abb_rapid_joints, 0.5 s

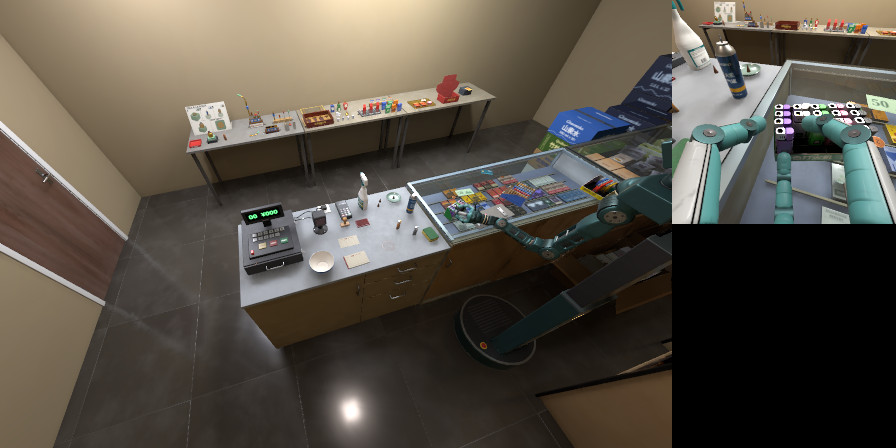R joints -31 4 99 49 -20 80, 561 277 87, 89 20 -40, 0 -89 -46, 51, tips 0 -33 152, 28 16 153, -31 18 153. Torso joints 827. Base. Camera -235 1324 1236, 63 -18 -75, -32 -95 -4
MoveAbsJ [-31.4,3.9,98.9,49.5,-20.3,79.6], vmax, fine, tool0;
g_MoveTo 50.9;
Set_thumb [0.0,-32.6,152.0];
Set_index [28.5,16.4,152.5];
Set_middle [-30.9,17.9,152.8];
Set_torso [826.7];
Set_base [0.0,0.0,0.0];

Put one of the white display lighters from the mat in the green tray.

MoveAbsJ [-31.5,3.5,101.9,45.5,-22.3,84.0], vmax, fine, tool0;
g_MoveTo 42.0;
Set_thumb [0.0,-29.1,153.0];
Set_index [24.5,14.4,152.5];
Set_middle [-24.5,14.3,152.7];
